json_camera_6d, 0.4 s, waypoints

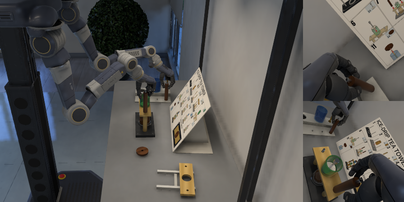R -33 -29 1467, -2 87 50, 73 -33 60, 35, tips 15 22 124, 23 72 126, 6 71 125, -10 40 66, -21 39 60. L 91 -89 1822, -2 86 50, -99 -8 9, 14, tips 15 -33 124, 24 -62 125, 6 -62 125, -10 -40 64, -21 -39 58. Base. Camera 939, 2 -86 -50
{"right": {"position": [-0.033, -0.029, 1.467], "rotation": [-0.682, -0.373, 0.629, 0.731, -0.328, 0.598], "gripper": 0.035, "thumb": [0.015, 0.022, 0.124], "index": [0.023, 0.072, 0.126], "middle": [0.006, 0.071, 0.125], "ring": [-0.010, 0.040, 0.066], "little": [-0.021, 0.039, 0.060]}, "left": {"position": [0.091, -0.089, 1.822], "rotation": [-0.117, 0.497, -0.860, -0.993, -0.076, 0.091], "gripper": 0.014, "thumb": [0.015, -0.033, 0.124], "index": [0.024, -0.062, 0.125], "middle": [0.006, -0.062, 0.125], "ring": [-0.010, -0.040, 0.064], "little": [-0.021, -0.039, 0.058]}, "base": [0.000, 0.000, 0.000]}

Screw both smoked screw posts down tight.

{"right": {"position": [-0.033, -0.029, 1.467], "rotation": [-0.682, -0.372, 0.630, 0.731, -0.330, 0.597], "gripper": 0.035, "thumb": [0.015, 0.021, 0.124], "index": [0.023, 0.072, 0.126], "middle": [0.006, 0.071, 0.125], "ring": [-0.010, 0.040, 0.066], "little": [-0.021, 0.039, 0.059]}, "left": {"position": [0.089, -0.109, 1.806], "rotation": [-0.117, 0.497, -0.860, -0.993, -0.076, 0.091], "gripper": 0.000, "thumb": [0.017, -0.056, 0.115], "index": [0.022, -0.049, 0.121], "middle": [0.005, -0.049, 0.119], "ring": [-0.010, -0.040, 0.060], "little": [-0.020, -0.040, 0.055]}, "base": [0.000, 0.000, 0.000]}
